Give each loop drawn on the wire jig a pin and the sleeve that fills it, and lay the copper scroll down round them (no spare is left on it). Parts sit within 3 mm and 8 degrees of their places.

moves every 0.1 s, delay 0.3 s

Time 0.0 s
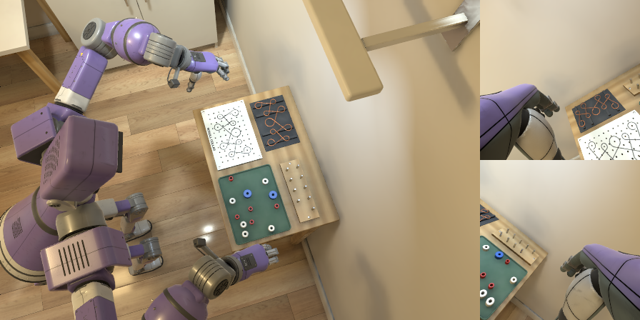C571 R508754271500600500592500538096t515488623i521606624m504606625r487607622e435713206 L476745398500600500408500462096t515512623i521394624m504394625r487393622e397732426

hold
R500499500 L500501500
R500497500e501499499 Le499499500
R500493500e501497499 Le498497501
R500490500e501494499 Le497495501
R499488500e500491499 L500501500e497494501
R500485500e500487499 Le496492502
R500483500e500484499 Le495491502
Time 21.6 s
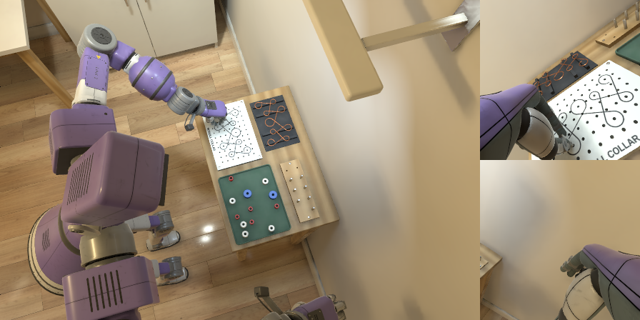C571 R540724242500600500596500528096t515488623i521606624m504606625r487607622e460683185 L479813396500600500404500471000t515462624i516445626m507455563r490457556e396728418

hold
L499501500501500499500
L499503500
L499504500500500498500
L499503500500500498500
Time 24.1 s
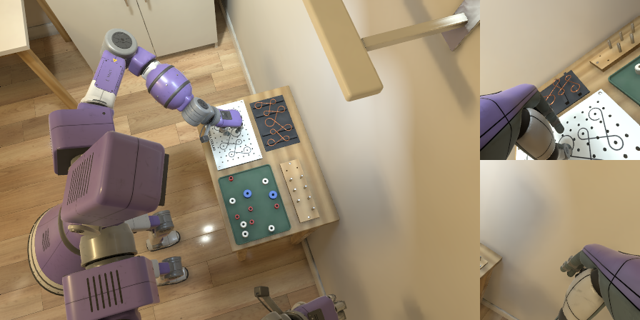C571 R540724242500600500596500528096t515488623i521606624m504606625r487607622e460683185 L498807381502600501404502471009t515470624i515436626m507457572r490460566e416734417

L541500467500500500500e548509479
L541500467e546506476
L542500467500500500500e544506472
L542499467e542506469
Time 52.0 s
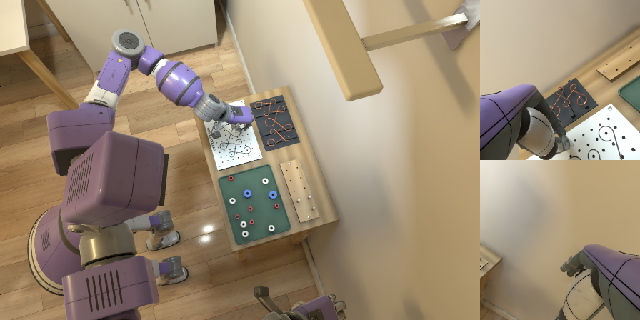C571 R540724242500600500596500528096t515488623i521606624m504606625r487607622e460683185 L499803389501600500404501471000t515461624i516444625m506455563r490457556e412732418

L500512500
hold
hold
hold
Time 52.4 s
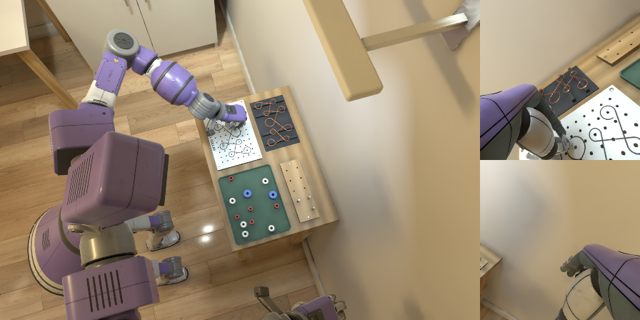C571 R540724242500600500596500528096t515488623i521606624m504606625r487607622e460683185 L496811391500600500404500471000t515461624i516444625m506455563r490457556e411734417

L500501500
L500503500
L500504500
L500503501
L500502501
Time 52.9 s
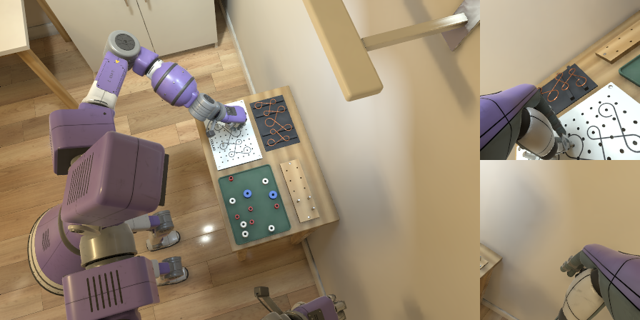C571 R540724242500600500596500528096t515488623i521606624m504606625r487607622e460683185 L497812391500600500404500471000t515461624i516444625m506455563r490457556e412734417

hold
hold
hold
L499501499500500499500
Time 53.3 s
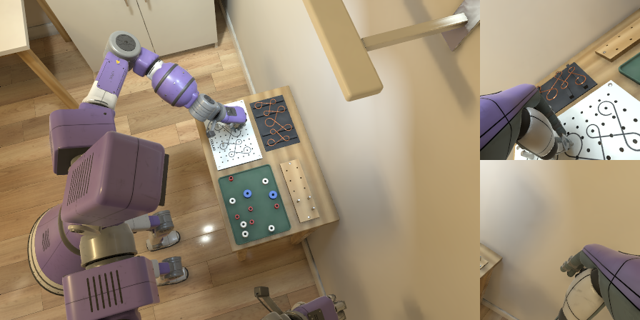C571 R540724242500600500596500528096t515488623i521606624m504606625r487607622e460683185 L497813391500600500404500471000t515461624i516444625m506455563r490457556e412735417

L499503499501500497500
L499503500501500497500
L499503500501500497500
hold
hold
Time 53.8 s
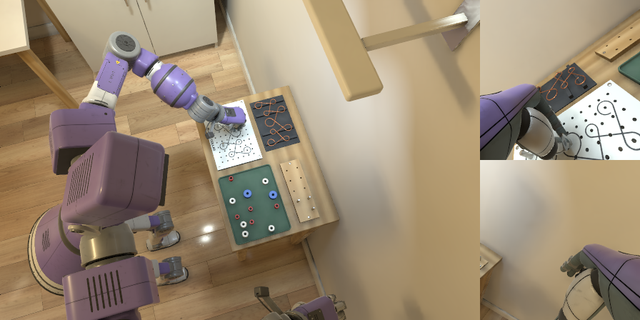C571 R540724242500600500596500528096t515488623i521606624m504606625r487607622e460683185 L496814391503600501404503471000t515461624i516444625m506455563r490457556e411735417

hold
L500501500t501492498i501508497
Lt500497499i500503499
L500501500t500501500i500499500
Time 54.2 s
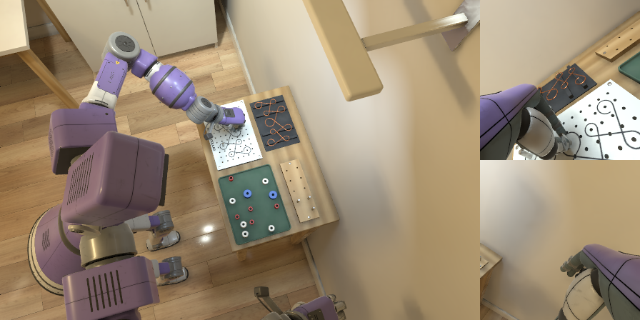C571 R540724242500600500596500528096t515488623i521606624m504606625r487607622e460683185 L496815391505600502404505471000t515461624i516444625m506455563r490457556e411736417

Li500498500
Lt500501500i500498500
L500499500t500502500i500498500
L500490500t500507500i499495500m500500502r500501502
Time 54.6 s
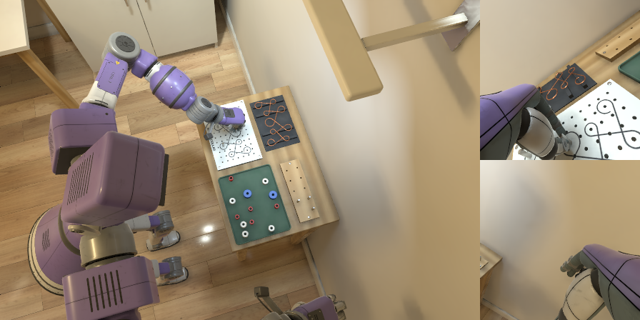C571 R540724242500600500596500528096t515488623i521606624m504606625r487607622e460683185 L496815391505600502404505471000t515463624i516442625m506455563r490457556e411736417

L502481497m500499504r500501505
L512480485m500500505r500502506e513496499
L523486472500500501500m500501507r500502506e530502496
L531493463m500501504r500501505
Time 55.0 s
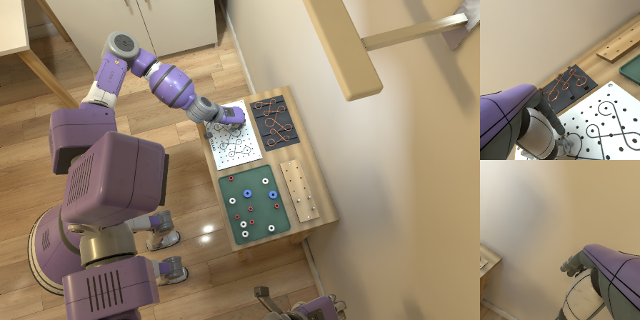C571 R540724242500600500596500528096t515488623i521606624m504606625r487607622e460683185 L497810390505600502404505471008t515469624i515437625m506455566r490458559e410734418

L534498459500500501500
L535499458m500500502r500500502
L535500458499500501500e549511478
L534500459m500500502e546508476
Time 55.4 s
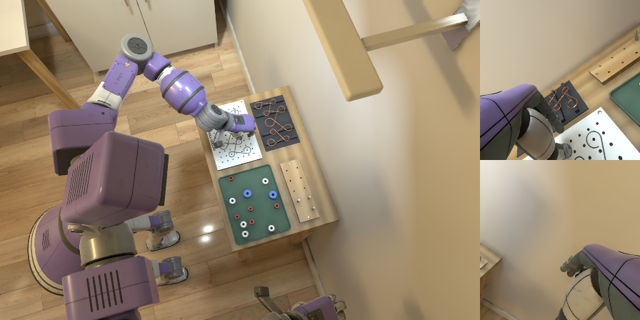C571 R540724242500600500596500528096t515488623i521606624m504606625r487607622e460683185 L508807377503600502404504471009t515470624i515436625m506456571r490460565e426738414

L534499458m500500502e544508472
L534500458500500500500e542508469
L534500459
L534500459500500501500
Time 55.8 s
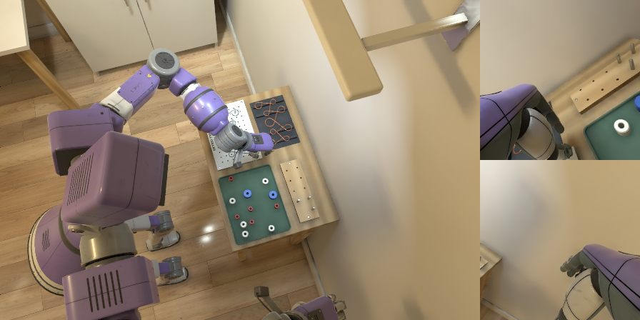C571 R540724242500600500596500528096t515488623i521606624m504606625r487607622e460683185 L525807357502600501404502471009t515470624i515436625m507456573r490460566e446742404

L535499458
L535500458e533502457
L533501459500501500500e530500456
L529503465
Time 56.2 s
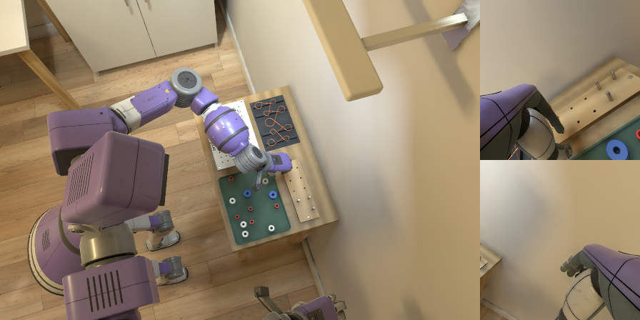C571 R540724242500600500596500528096t515488623i521606624m504606625r487607622e460683185 L538807342501600501404501471009t515470624i515436625m507456574r490460566e462745388

L524508471500500500500
L514514483
L505517494
L501513500
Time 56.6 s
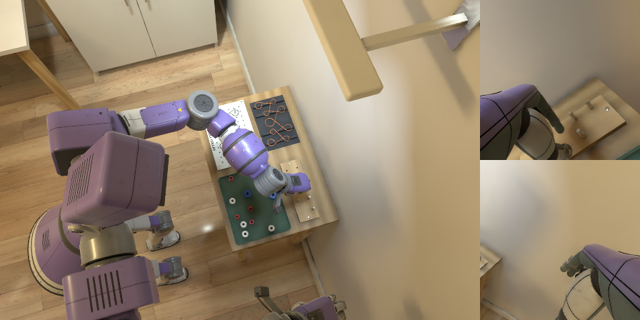C571 R540724242500600500596500528096t515488623i521606624m504606625r487607622e460683185 L550809326500600501404500471009t515470624i515436625m507456574r490460566e472746371

L500504500
hold
hold
L500503501t500497500i500503500
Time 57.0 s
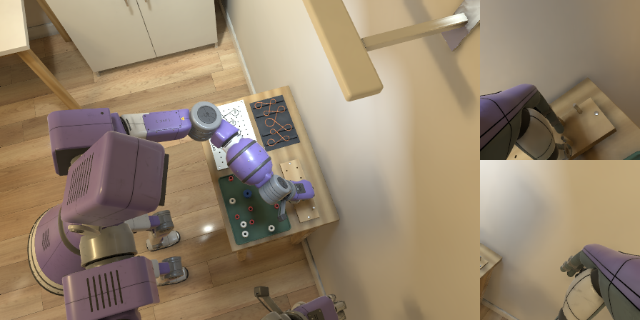C571 R540724242500600500596500528096t515488623i521606624m504606625r487607622e460683185 L552813325500600501404500471009t515470624i515436625m507456574r490460566e473749367

L500505500t500495500i500505500
Lt500495500i500505500
Lt500495500i501506500
Lt500495500i501506500
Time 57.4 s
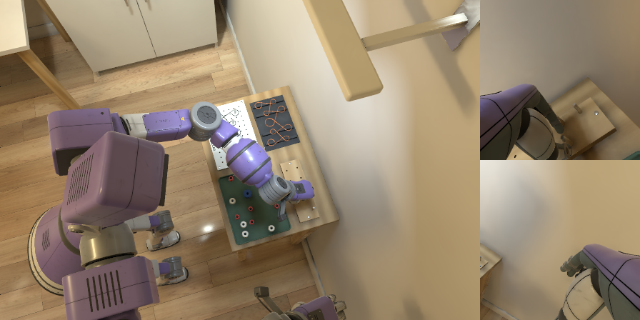C571 R540724242500600500596500528096t515488623i521606624m504606625r487607622e460683185 L552815325500600501404500471004t515467624i515440626m507456574r490460566e473749367

Lt500495500i501506500
Lt500498499i500503499
Lt501494498i501507497m500500499r500500499
L500494501t502490496i502510495m500500497r500500497
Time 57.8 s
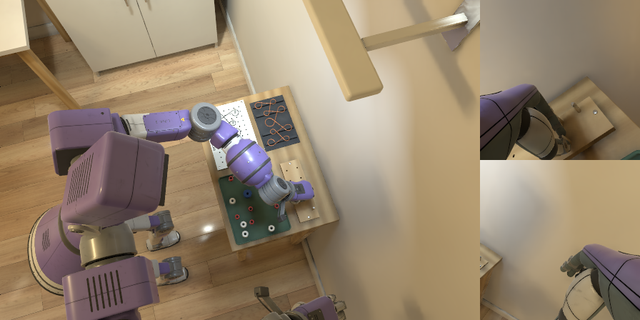C571 R540724242500600500596500528096t515488623i521606624m504606625r487607622e460683185 L552815325500600501404501471000t515464625i516444627m507456574r490460566e473749367

L499486501t501488496i502511496
L496475504i502511496m500500497r500500497e501485513
L491469510m500500497r500500497
L479476524m500500497
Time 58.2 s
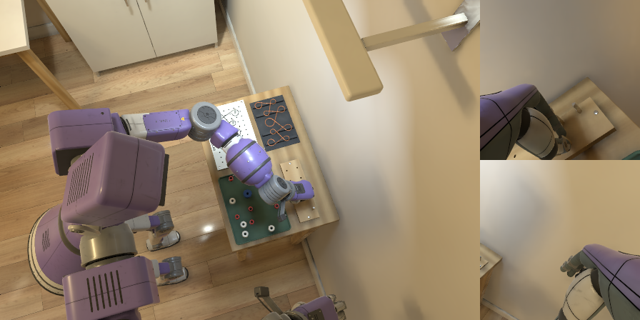C571 R540724242500600500596500528096t515488623i521606624m504606625r487607622e460683185 L551812325500600501404501471000t515463624i516445625m507456571r490460563e473748368

L468488536m500500497r500500497
L462497542e469496548
L462500542t502489496m500500497r500499497e467495544
L462501542e463495542
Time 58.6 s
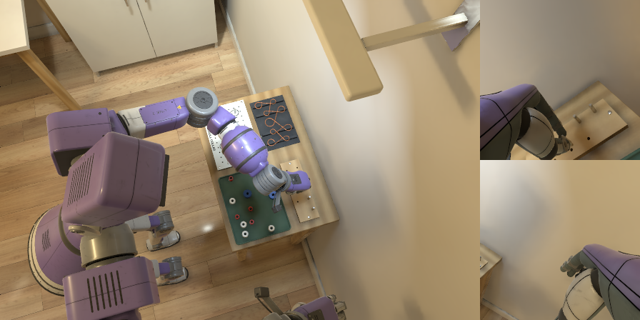C571 R540724242500600500596500528096t515488623i521606624m504606625r487607622e460683185 L541802336501600501404501471000t515463624i517445625m507456567r490460559e468743382

L462501542e460495539
L461500544m500499497r500499499e457493537
L461501544e454491534
L461501543e452490530
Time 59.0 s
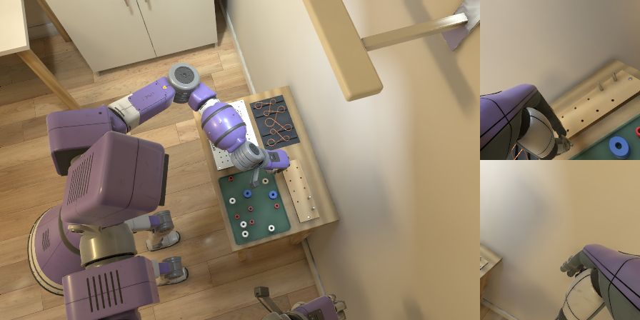C571 R540724242500600501596500528096t515488623i521606624m504606625r487607622e460683185 L527802351501600501404501471000t515462624i517445625m507456565r490459557e452741399

L462500541r500499499e451489525
L464501539e453489520
L468503536
L477510526
